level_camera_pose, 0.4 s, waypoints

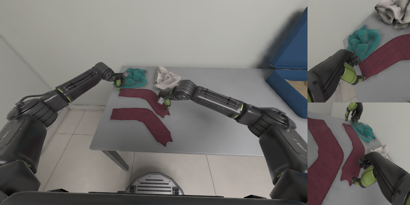R 59 502 402, -1 100 -1, -50 0 87, 42, tips 15 18 124, 21 75 125, 4 75 125, -13 76 122, -28 78 110. L -218 510 557, 0 100 -2, -9 -2 -100, 42, tips 15 -18 125, 21 -75 125, 4 -75 125, -13 -76 122, -28 -78 109. Base. Head 1 50. Camera 1332, 0 77 64, 100 0 0
R515626350499600499450500587042t500500500i500500500m500500500r500500500l500500500 L446628389500600498491498400042t500500500i500500500m500500500r500500500l500500500 B500500500 E500500

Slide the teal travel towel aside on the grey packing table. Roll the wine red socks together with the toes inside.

R512630353499600500448499585041 L446632393500600499491499400041t500500499
